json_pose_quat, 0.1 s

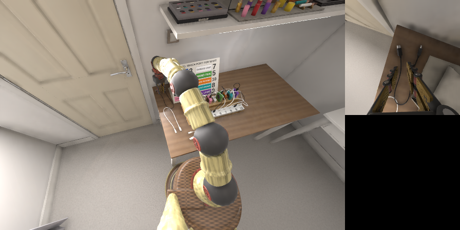R 737 298 53, 0 -1 -100, 62 -79 0, 27. Base. Camera 47 195 817, 51 0 -86, 1 -100 0
{"arm": {"position": [0.737, 0.298, 0.053], "rotation": [0.002, 0.945, 0.326, -0.003], "gripper": 0.027}, "base": [0.000, 0.000, 0.000]}

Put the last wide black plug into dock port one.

{"arm": {"position": [0.748, 0.311, 0.049], "rotation": [0.003, 0.938, 0.348, -0.004]}}
